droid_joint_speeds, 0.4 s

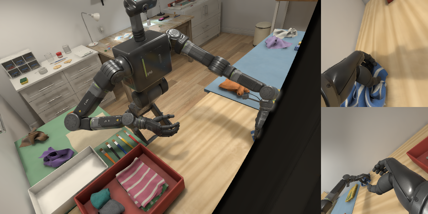R joints -25 53 -7 138 -20 -13 148, 361 -164 1001, 41 91 -9, 91 -41 1, 46, tips 15 17 125, 21 77 125, 4 78 125, -12 78 122, -27 80 109. L joints 65 11 -43 28 78 -67 -69, 636 140 817, 0 -1 -100, -36 93 -1, 36, tips 15 -20 125, 21 -71 125, 4 -71 125, -12 -71 122, -27 -74 109. Torso joints 310. Base. Camera 841 -564 1619, -63 44 -64, 68 72 -17

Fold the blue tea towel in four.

[0.00, 0.00, 0.01, 0.00, 0.00, 0.00, 0.00, 0.52, 0.000, 0.000, 0.000, 0.000, 0.000, 0.000, 0.000, 0.000, 0.000, 0.000, 0.000, 0.000, 0.000, 0.000, 0.000, -0.01, -0.02, 0.06, -0.04, 0.05, 0.03, -0.08, 1.00, 0.005, -0.054, -0.015, -0.001, 0.028, -0.006, 0.000, 0.017, -0.004, 0.000, 0.008, 0.000, 0.000, 0.009, 0.000, 0.000, 0.000, 0.000, 0.000]
